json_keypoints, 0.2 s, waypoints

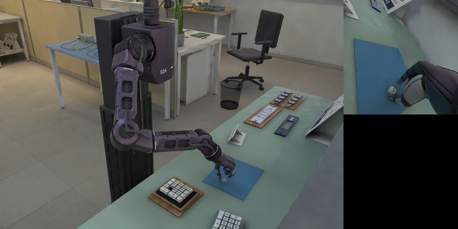R 457 -113 794, 3 1 -100, 81 58 3, 14, tips 12 21 105, 13 58 106, 5 37 62, -9 34 55, -18 33 50. Base. Camera 735 -940 1502, -47 75 -47, 85 53 1
{"arm": {"points": [453.9, -114.9, 913.8, 443.4, -123.1, 793.4, 471.1, -103.4, 794.4], "thumb": [12.3, 20.8, 104.9], "index": [13.0, 57.8, 105.6], "middle": [5.1, 36.8, 62.4], "ring": [-8.6, 33.5, 55.5], "little": [-18.2, 32.8, 50.0]}, "base": [0.0, 0.0, 0.000]}

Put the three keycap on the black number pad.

{"arm": {"points": [453.0, -114.8, 901.8, 442.6, -123.0, 781.3, 470.3, -103.0, 782.4], "thumb": [12.0, 20.1, 104.8], "index": [12.9, 57.6, 105.6], "middle": [4.7, 36.9, 61.8], "ring": [-8.7, 33.5, 55.4], "little": [-17.5, 32.9, 49.5]}}
